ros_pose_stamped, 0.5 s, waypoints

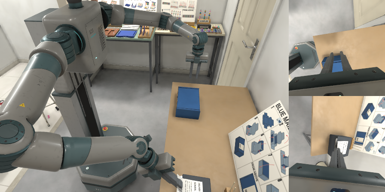R 582 -502 882, 62 0 -79, 79 1 62, 0. L 650 219 906, 0 0 -100, 100 -1 0, 27. Base. Camera 540 -838 1590, -16 75 -64, 98 18 -4
right_pose: {position: {x: 0.5824, y: -0.5017, z: 0.8822}, orientation: {x: 0.667, y: 0.670, z: 0.230, w: 0.231}}
right_gripper: {position: 0.0001}
left_pose: {position: {x: 0.6500, y: 0.2190, z: 0.9062}, orientation: {x: -0.709, y: -0.705, z: 0.001, w: 0.001}}
left_gripper: {position: 0.0274}
base: {forward: 0.0000, left: 0.0000, turn_left: 0.000}

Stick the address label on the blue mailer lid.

right_pose: {position: {x: 0.5872, y: -0.5013, z: 0.9006}, orientation: {x: 0.667, y: 0.670, z: 0.230, w: 0.231}}
right_gripper: {position: 0.0002}
left_pose: {position: {x: 0.6496, y: 0.2189, z: 0.9063}, orientation: {x: -0.709, y: -0.705, z: 0.001, w: 0.001}}
base: {forward: -0.0001, left: 0.0000, turn_left: 0.000}
